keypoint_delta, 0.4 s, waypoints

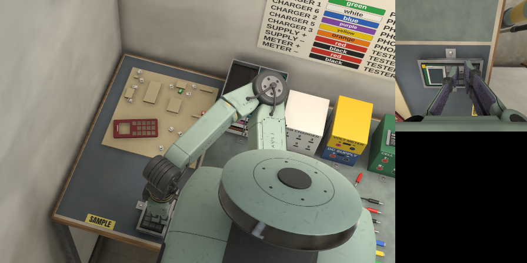R -16 1484 616, 0 100 0, -27 0 -96, 14. Base. Camera 1525, 5 86 51, 100 -5 0

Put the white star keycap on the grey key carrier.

R498487504502500500502500500
